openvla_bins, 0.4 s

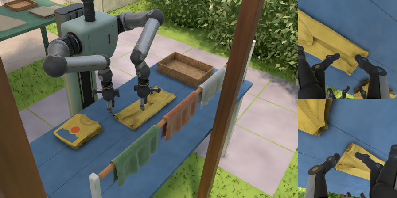R -213 53 1620, 7 78 62, 8 -63 77, 38, tips 0 -29 145, 23 102 129, 0 27 146, -23 103 129. L -27 34 1609, 1 76 65, -22 64 -74, 38, tips 0 29 144, 23 -103 129, 0 -26 147, -23 -102 129. Base. Camera 1908, 3 -79 -61

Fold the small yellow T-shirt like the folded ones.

135 130 143 131 176 160 77 128 128 128 128 128 128 128 128 128 128 128 128 111 163 117 130 164 155 77 128 128 128 128 128 128 128 128 128 128 128 128 128 128 128
